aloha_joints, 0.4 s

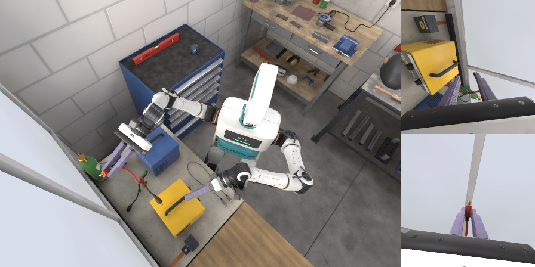R joints 149 39 -108 59 -101 71 -148, 630 -426 570, 89 -29 -35, -31 -95 0, 19. L joints 113 14 -79 84 -95 53 -43, 558 -146 342, 54 -67 -50, 54 -18 82, 46. Torso joints 244. Base. Camera 765 -64 1314, -47 -14 -87, -35 94 4
[1.979, 0.247, -1.384, 1.466, -1.651, 0.928, -0.746, 0.36, 2.594, 0.685, -1.892, 1.026, -1.756, 1.243, -2.582, 0.15, 0.244, 0.000, 0.000, 0.000]

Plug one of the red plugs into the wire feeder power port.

[1.903, 0.059, -1.489, 1.406, -2.193, 0.771, -0.126, 0.36, 2.595, 0.684, -1.891, 1.026, -1.755, 1.245, -2.583, 0.00, 0.244, 0.000, 0.000, 0.000]
